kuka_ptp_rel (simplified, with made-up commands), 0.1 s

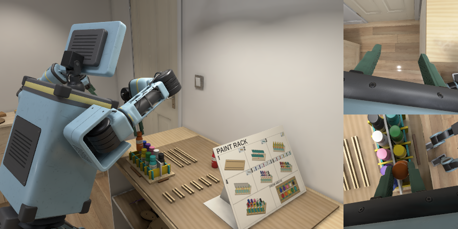R joints 140 8 -108 105 -62 94 14, 374 -61 193, -11 -40 -91, -96 26 0, 27. L joints 108 86 -45 130 -90 94 13, 414 395 339, 57 0 -82, -41 -86 -29, 70. Torso joints 424. Base. Camera -354 -932 651, 71 63 -30, 66 -75 -1

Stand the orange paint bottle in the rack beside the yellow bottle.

R: PTP_REL {A1 -0.71, A2 -0.15, A3 -0.45, A4 0.13, A5 -0.73, A6 -0.55, A7 0.30}
R: GRIP(0.0)
